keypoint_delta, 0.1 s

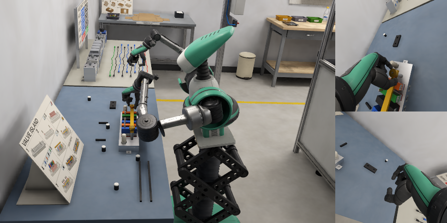R -144 673 1978, 0 100 -2, -100 0 -9, 16, tips 17 25 106, 17 68 108, 7 44 74, -10 40 66, -21 39 59. L -141 792 1682, 0 100 -1, 76 0 -65, 19, tips 15 -23 124, 15 -71 125, 6 -44 74, -10 -40 66, -21 -40 59. Base. Camera 897, 3 44 90, 100 -7 0

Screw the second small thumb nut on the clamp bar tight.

R500500500505500501496500500t500500500m500500500r500500499l500500500 L500500500497500504504500498t500499500i500501500m499500500r500500500l500500500 B500500500
